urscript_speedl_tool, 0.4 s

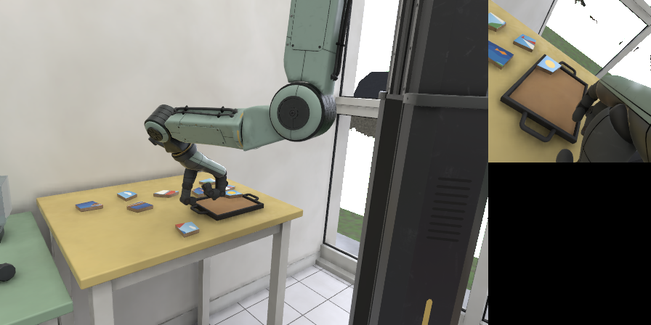R -96 328 851, 0 100 2, 81 -1 59, 29, tips 22 23 128, 22 90 130, 8 52 90, -13 49 79. Camera 1138, 1 24 97, 100 -4 0

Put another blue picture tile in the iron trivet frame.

speedl(in_tool([-0.086, -0.145, 0.046, 0.00, 0.00, 0.18]), a=5)
rq_move(189)
set_thumb([0.000, 0.000, 0.000])
set_index([0.000, 0.000, 0.000])
set_middle([0.000, 0.000, 0.000])
set_ring([0.000, 0.000, 0.000])
